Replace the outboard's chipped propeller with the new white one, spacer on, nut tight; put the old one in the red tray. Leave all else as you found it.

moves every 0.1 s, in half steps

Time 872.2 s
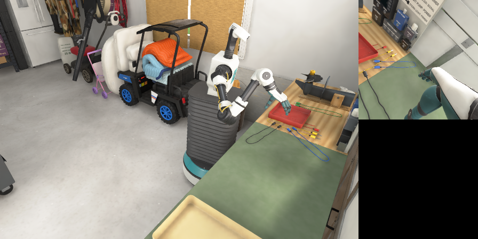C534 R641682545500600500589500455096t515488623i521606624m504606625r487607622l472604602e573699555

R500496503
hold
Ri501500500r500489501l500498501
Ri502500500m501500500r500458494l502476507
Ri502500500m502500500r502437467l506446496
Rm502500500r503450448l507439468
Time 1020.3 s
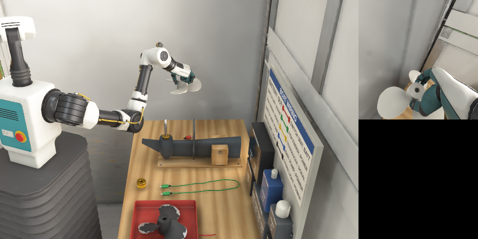C532 R501696654501594534597492521042t515518624i524575625m505575625r490543556l478542551e443712589

R450442514500478500500
R468462508500486500500
hold
R494490500
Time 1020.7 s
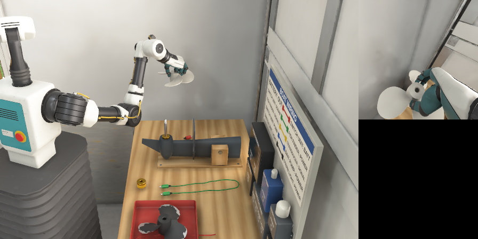C532 R494689656497594534595492531042t515518624i524575625m505575625r490543556l478542551e442708593

hold
hold
hold
Rt505548480
B497501498
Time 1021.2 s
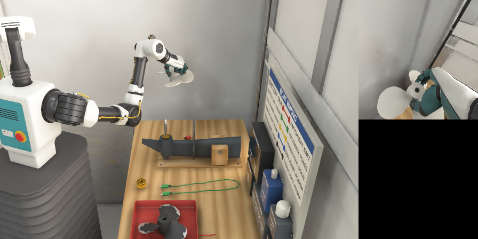C532 R494689656497594534595492531042t515518624i524575625m505575625r490543556l478542551e442708593

B487502493
B473505485
B460507478
B449510472
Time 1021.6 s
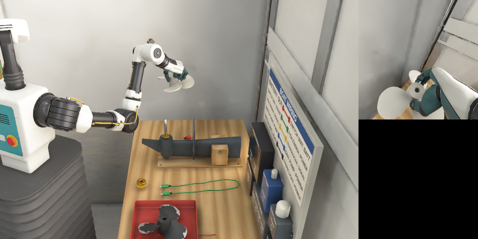C532 R493689639499594534596492527042t514518624i524575625m505575625r490543556l478542551e438709581

R492488490 B442511469
B438512466
B440512466
B445511469
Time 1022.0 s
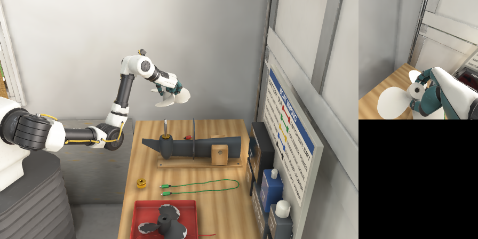C532 R487688602502594534598492517042t514518624i524575625m505575625r490543556l478542551e427708552

B452509473
B463507479
B476504486
B490502494
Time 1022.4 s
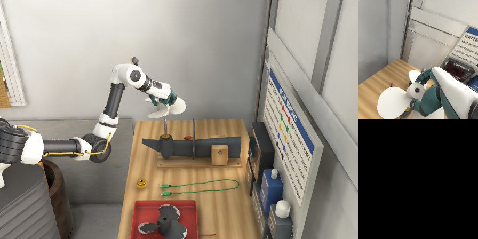C532 R481688583504594535599491512042t514518624i524575625m505575625r490543556l478542551e419708533

hold
hold
hold
hold
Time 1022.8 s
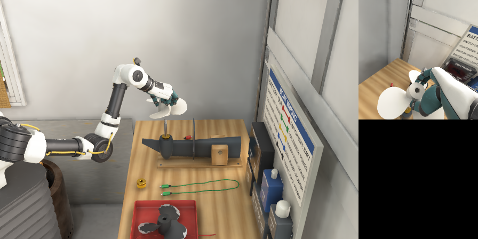C532 R483689585504594534599492512042t514518624i524575625m505575625r490543556l478542551e419708533

hold
hold
hold
hold
